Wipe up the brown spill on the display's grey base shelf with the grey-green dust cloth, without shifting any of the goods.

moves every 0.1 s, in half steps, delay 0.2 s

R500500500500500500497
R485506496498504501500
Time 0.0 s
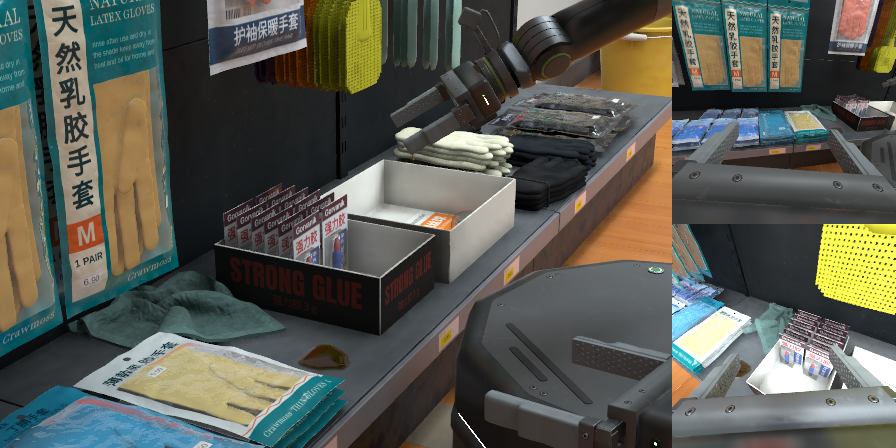C520 R519597593414551493490497599110e629534606 L535593420423507564564504577110e630553419

R460514487494512500492 L499498502
R437524480492518500500 L499498502
R422532474492522500488
R413536470490524499500
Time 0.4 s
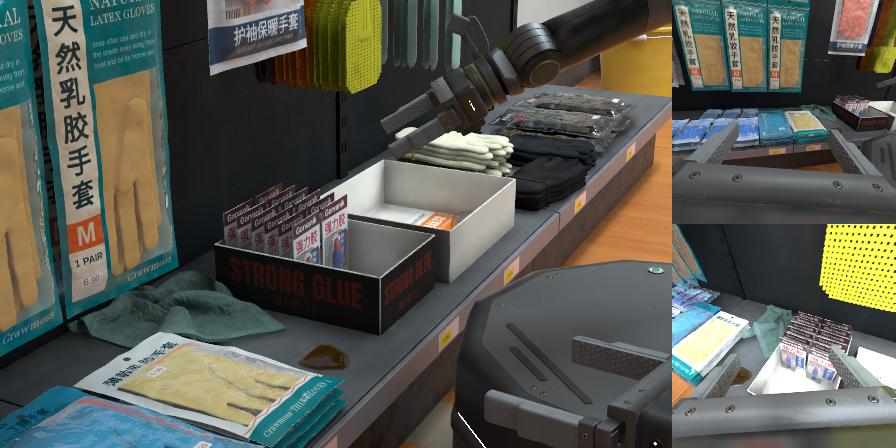C520 R513599591414550497496500600109e627539603 L535593420423507564564504577110e630553419

R411536469490522497495
R411536469493520496500
R413538470495520495495
R413538470498518493500
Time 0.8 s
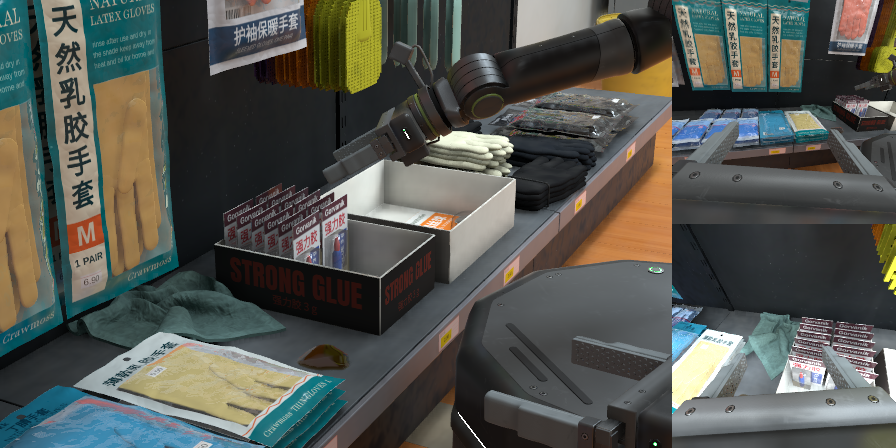C520 R493607584415551508513507599093e612556591 L535593420423507564564504577110e630553419

R413536470498516491495
R413536470501516490500
R414538468503516488497
R420544474505514489500
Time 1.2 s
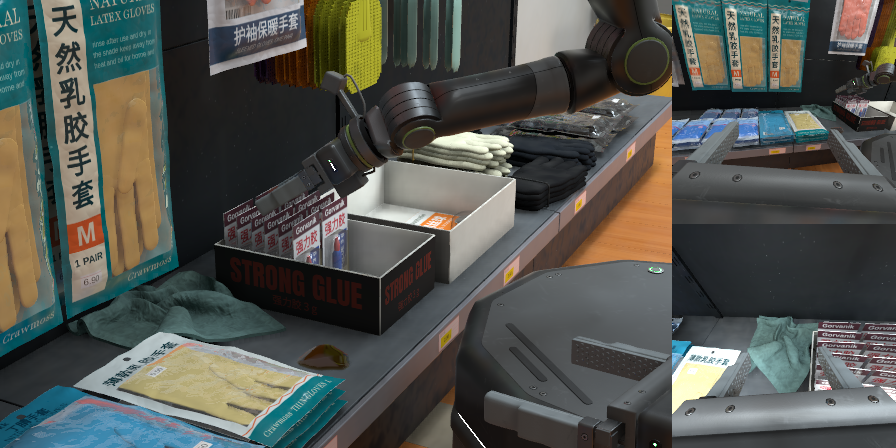C520 R476614577419555517525507596083e591568582 L535594420423507564564504577110e630553419

R430552485505510489500
R445566497502508492500
R456580509501504496500
R467588514
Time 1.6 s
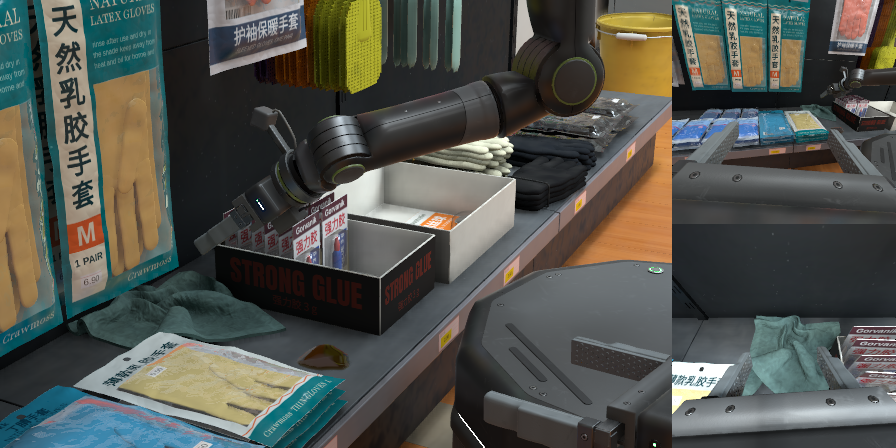C520 R458625571426561528536501593080e567572575 L535594420423507564564504577110e630553419

R472588517
R481574516
R486554513
R494532507
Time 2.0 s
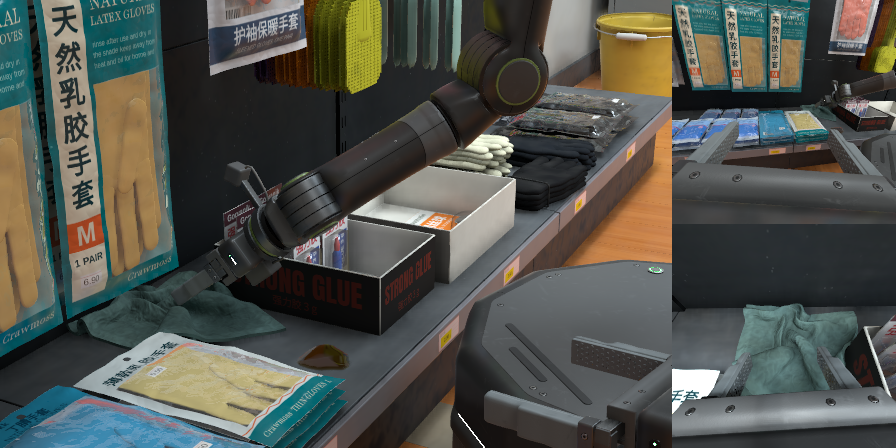C520 R449645574427562530537500593080e550572575 L535594420423507564564504577110e630553419

hold
R502502501
hold
hold
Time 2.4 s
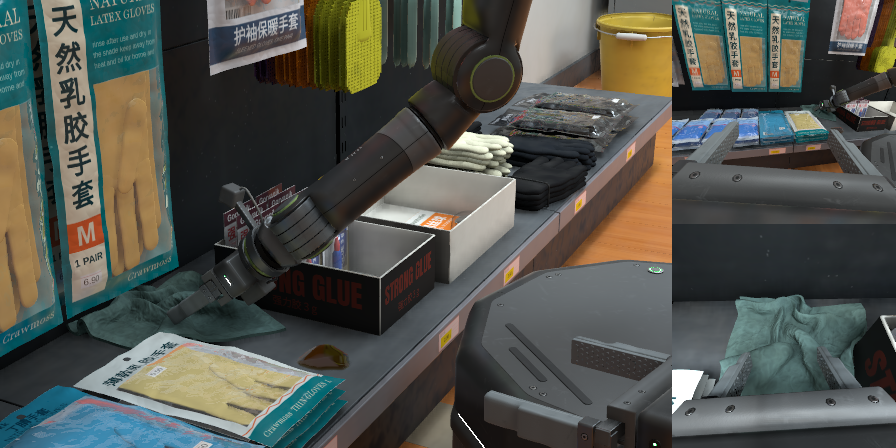C520 R447651575427562529537500593080e542570574 L535594420423507564564504577110e630553419

hold
R499502502
R499504504
R499506504
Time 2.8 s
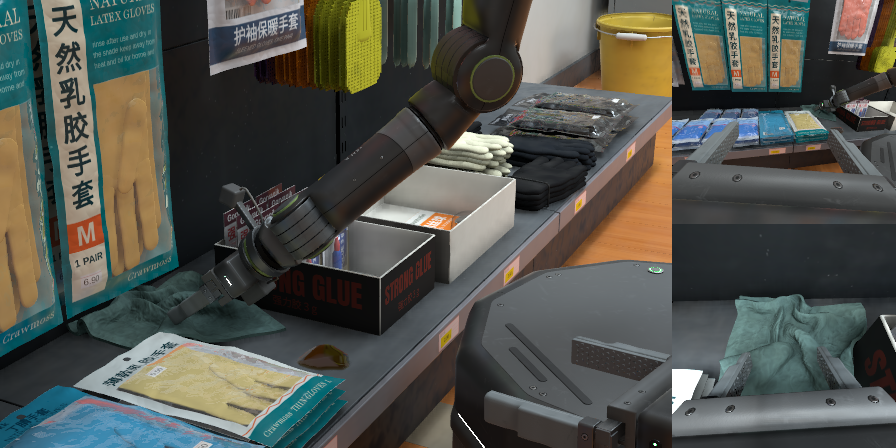C520 R448651575427562529537500593080e542570574 L535594420423507564564504577110e630553419

R499508504
R499508504
R499508504
R499508502
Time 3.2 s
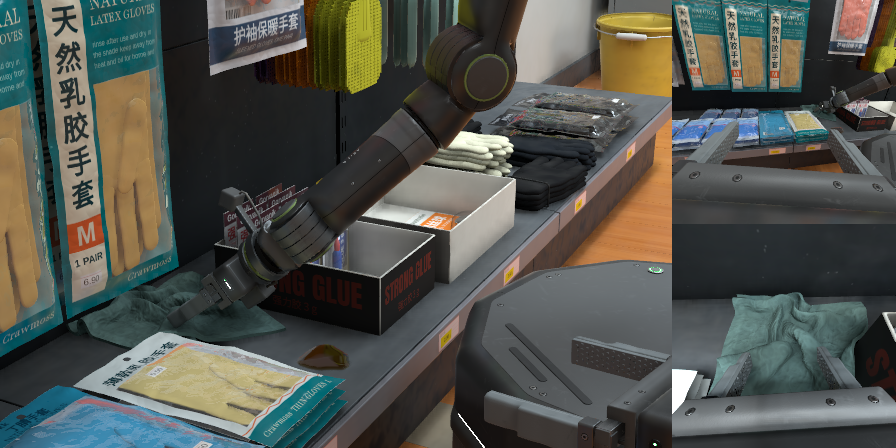C520 R447653576427562529537500593080e540570574 L535594420423507564564504577110e630553419

R501508502
R501508502
R500510500
R500512500
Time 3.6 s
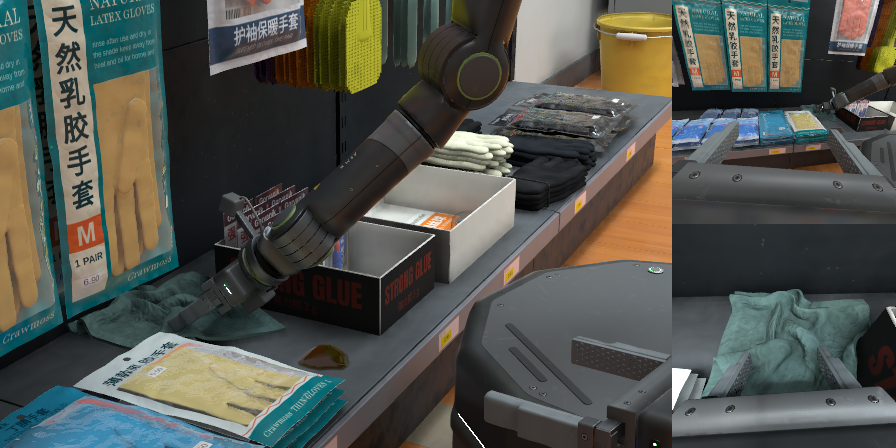C520 R447655576427562529537500593080e537569573 L535594420423507564564504577110e630553419

R500500500500500500500
hold
hold
hold
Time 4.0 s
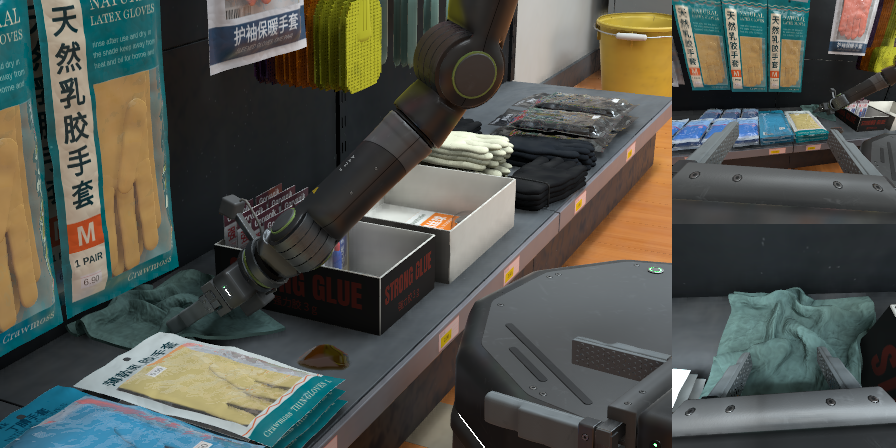C520 R447655576427562529537501593080e536569573 L535594420423507564564504577110e630553419

hold
hold
R504502501501502498460
R504502501501502498490
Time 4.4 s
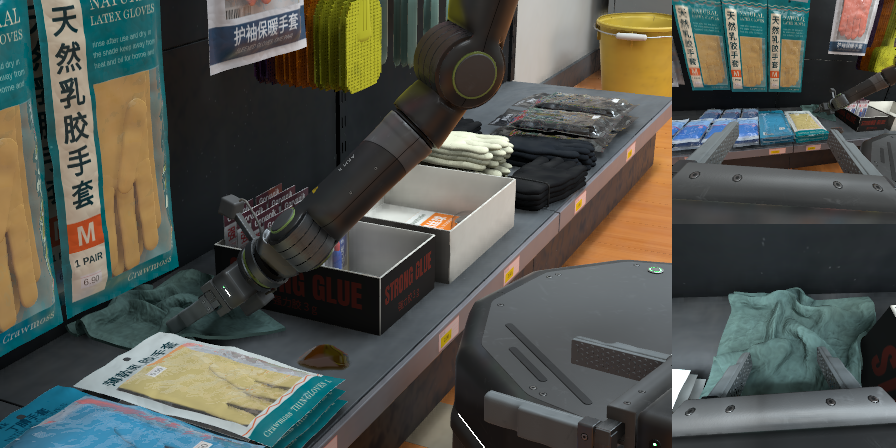C520 R447655576427562529537501593080e536569573 L535594420423507564564504577110e630553419

R504504501501500498490
R504504501501500498490
R503502503502500499490
R501502502502500501490
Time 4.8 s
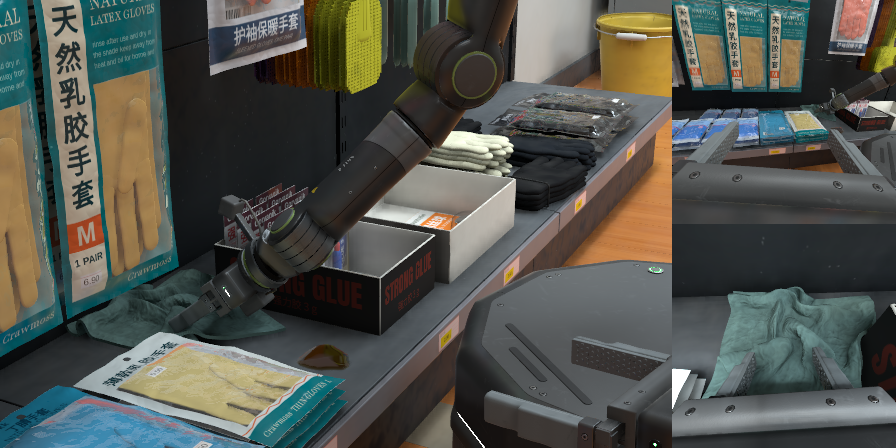C520 R447655576427562529538501593065e536569573 L535594420423507564564504577110e630553419

R502504501500500500490
R504502501501500498490
R503502503501500498490
R502504501501500498490
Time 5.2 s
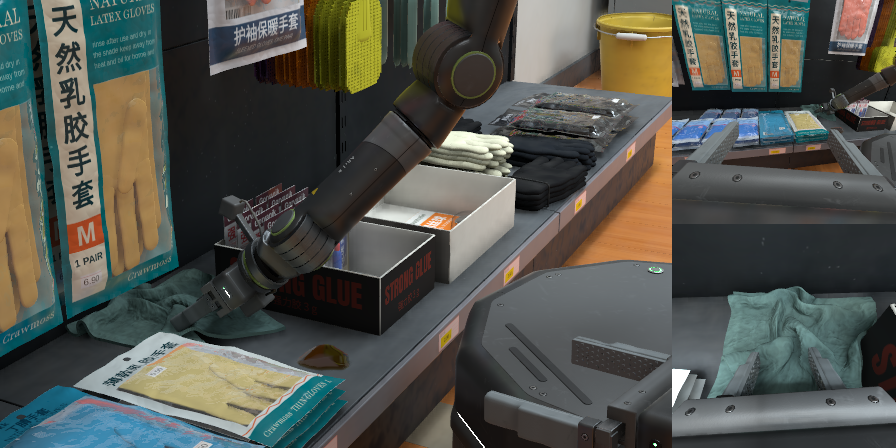C520 R447655576427561530538500593060e535569573 L535594420423507564564504577110e630553419

R502502501501500498490
R504502501501500498490
R503504503501500498490
R503504503501500498490
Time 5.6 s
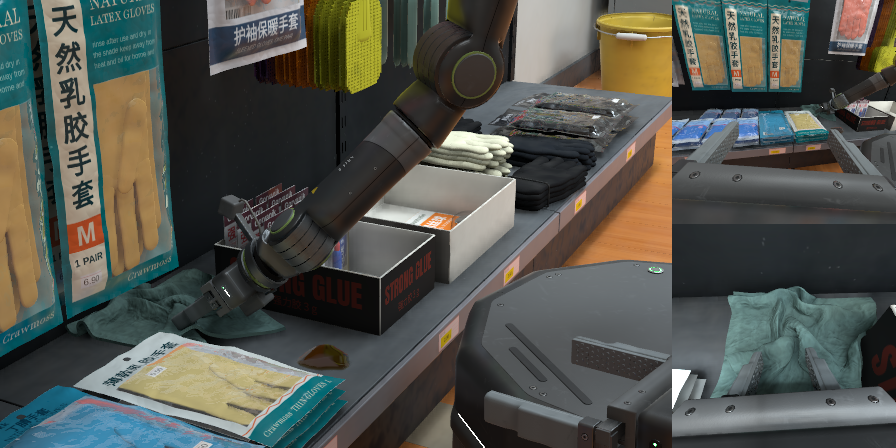C520 R447655576427562530538500593049e536569573 L535594420423507564564504577110e630553419

R504502501500500500490
R504502501500500500490
R503504503501500498490
R503504503501500498490
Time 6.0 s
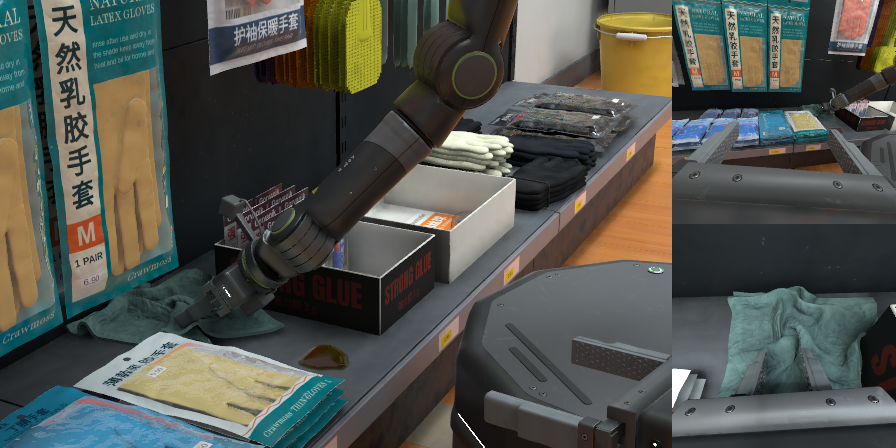C520 R447655576427561529538501593040e536569573 L535594420423507564564504577110e630553419

R504502501501500498490
hold
R503504503501502498490
R503504503501502498490
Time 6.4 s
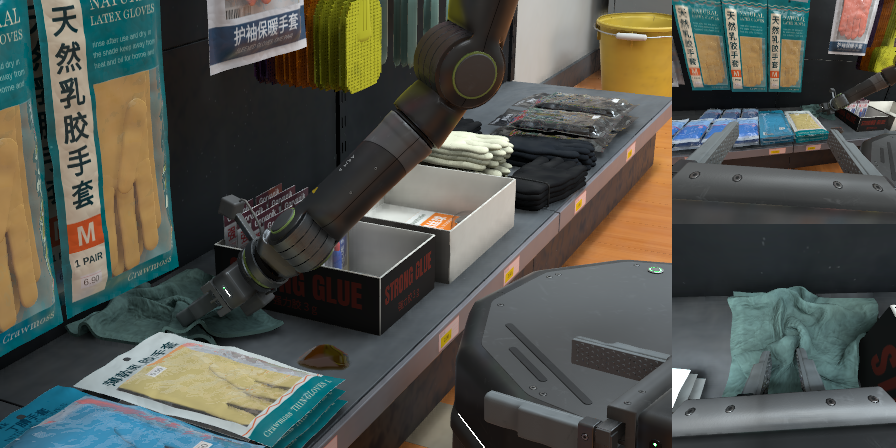C520 R447655576427562529537500593031e536569573 L535594420423507564564504577110e630553419

R504502501500500500490
hold
hold
R501504502501500498490
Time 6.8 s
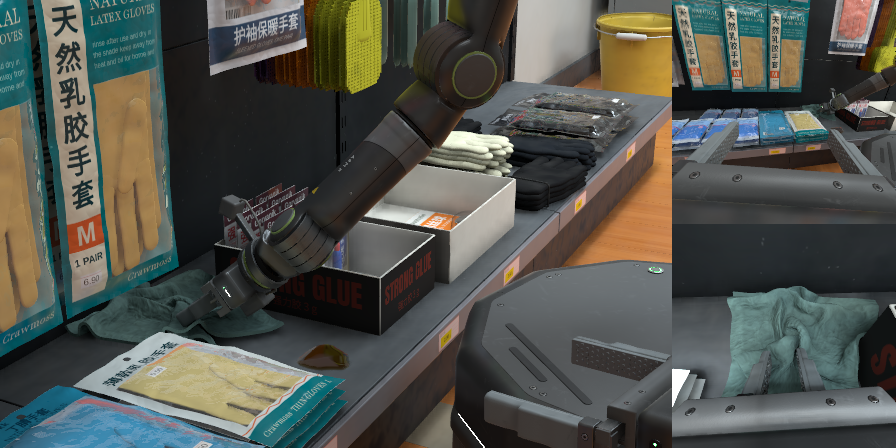C520 R447655576427561530538500593024e536569573 L535594420423507564564504577110e630553419

R501504502501500498490
R504502501501500498490
hold
R504504501498500499494
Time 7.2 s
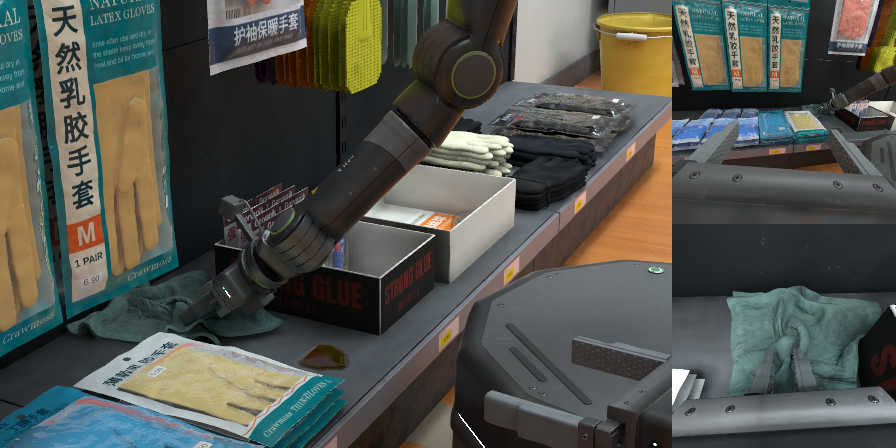C520 R447655576427562530538500593016e535569573 L535594420423507564564504577110e630553419

R502504501498500499494
R504504501501500498494
hold
R504504501501500498495
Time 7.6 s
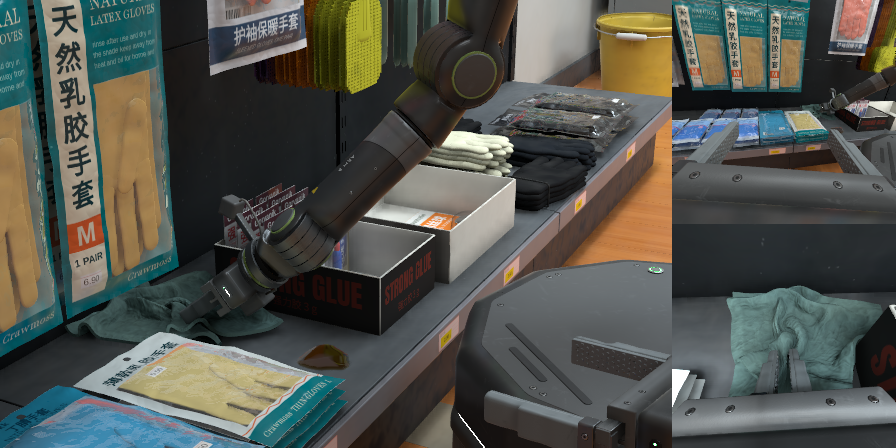C520 R447655576427562530538500593013e536569573 L535594420423507564564504577110e630553419

hold
hold
hold
hold
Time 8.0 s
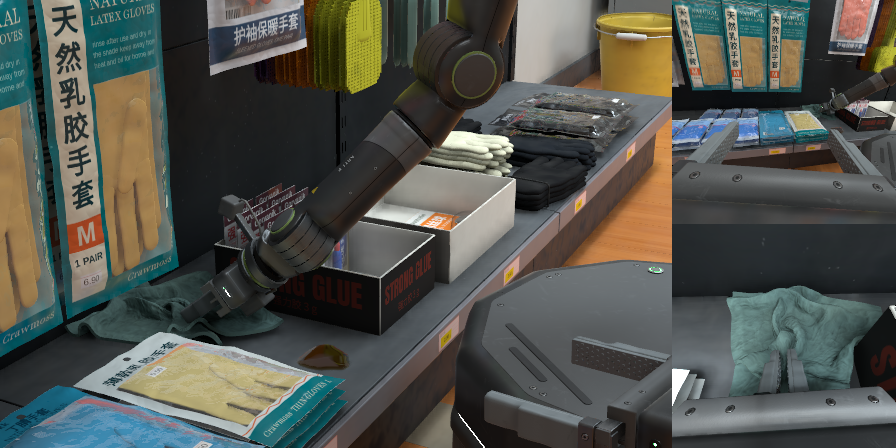C520 R447655576427562530538500593008e536569573 L535594420423507564564504577110e630553419

R507484498
R514464496
R522454489497500497500
R530456483493502494500
